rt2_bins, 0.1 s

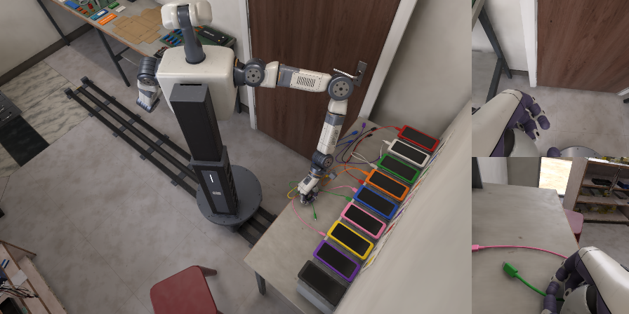R -271 -493 785, -39 -23 -89, -52 85 0, 0, tips 17 38 107, 19 51 108, 6 45 63, -10 43 56, -22 41 51. L 365 63 946, -51 -44 -74, -86 21 46, 14, tips 17 -26 106, 17 -67 108, 7 -43 74, -10 -40 66, -21 -39 60. Base. Camera -869 -352 2104, 53 15 -84, 12 -99 -10

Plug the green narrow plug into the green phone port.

0 128 128 128 128 128 128 255 128 124 129 127 132 130 128 128 129 128 127 130 128 128 128 128 128 128 128 128 128 216 128 128 128 128 128 128 128 128 128 128 128 128 128 128 128 128 128 128
